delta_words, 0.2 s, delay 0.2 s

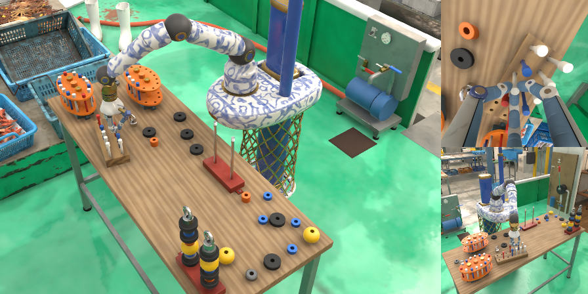R -416 1212 1467, 0 100 0, -92 0 -39, 9, tips 0 -12 145, 12 7 146, -10 6 146. Base. Camera 1326, 1 67 74, 100 -1 0

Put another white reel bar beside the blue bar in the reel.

R right 8 up 63 away 24 cw 3 open 13t500524485i470482475m530483474 B500500500
